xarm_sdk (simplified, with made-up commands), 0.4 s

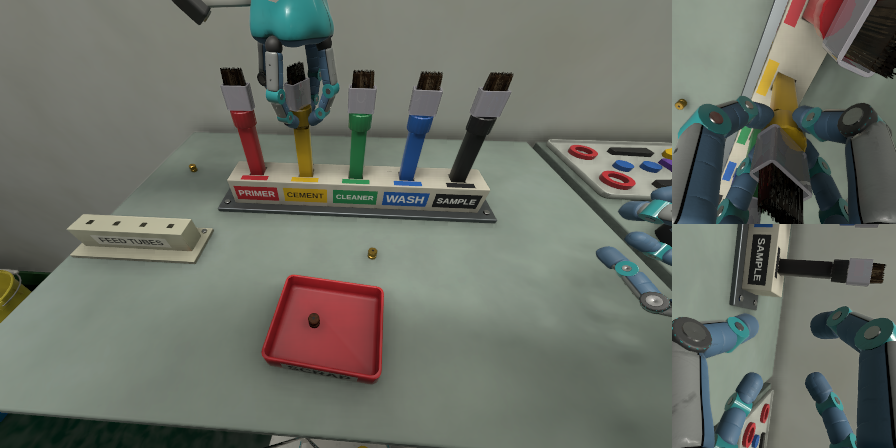R 358 -216 108, 78 56 -27, 56 -46 69, 49, tips 0 -31 123, 32 0 123, 0 32 123, -31 0 123. L 454 129 143, 0 1 -100, 22 98 1, 20, tips 0 17 122, 18 0 122, 0 -17 122, -16 0 122. Base. Head 12 46. Camera 155 17 268, 68 15 -72, 22 -98 0
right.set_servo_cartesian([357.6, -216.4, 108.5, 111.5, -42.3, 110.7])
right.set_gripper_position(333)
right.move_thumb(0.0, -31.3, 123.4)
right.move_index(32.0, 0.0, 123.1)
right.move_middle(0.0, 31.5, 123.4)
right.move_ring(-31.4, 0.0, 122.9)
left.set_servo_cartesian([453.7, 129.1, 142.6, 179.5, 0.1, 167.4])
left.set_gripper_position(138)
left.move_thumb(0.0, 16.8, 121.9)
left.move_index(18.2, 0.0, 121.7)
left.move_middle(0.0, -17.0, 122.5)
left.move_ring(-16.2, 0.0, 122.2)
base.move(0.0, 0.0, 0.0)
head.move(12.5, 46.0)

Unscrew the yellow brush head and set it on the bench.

right.set_servo_cartesian([357.6, -216.3, 108.5, 111.5, -42.3, 110.7])
right.move_index(32.3, 0.0, 122.8)
right.move_middle(0.0, 31.7, 122.9)
right.move_ring(-30.9, 0.0, 122.8)
left.set_servo_cartesian([454.2, 129.2, 143.3, 179.3, 0.1, 167.3])
left.set_gripper_position(152)
left.move_thumb(0.0, 18.9, 122.4)
left.move_index(20.1, 0.0, 122.1)
left.move_middle(0.0, -18.9, 122.8)
left.move_ring(-18.2, 0.0, 122.6)
